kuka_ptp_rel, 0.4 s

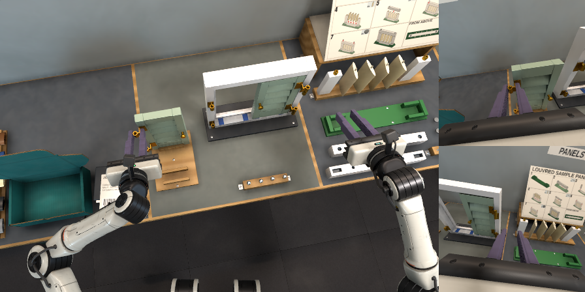R joints 86 58 -55 86 -108 66 13, 681 -357 274, 82 17 -54, 20 -98 0, 30. L joints 78 39 -55 109 -149 95 60, 636 227 226, 84 16 -51, 19 -98 0, 21. Torso joints 173. Camera 335 -12 1081, 30 0 -95, 1 -100 0

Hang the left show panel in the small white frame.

L: PTP_REL {A1 -0.03, A2 0.07, A3 0.06, A4 0.04, A5 0.03, A6 -0.06, A7 -0.05}
L: GRIP(0.0)
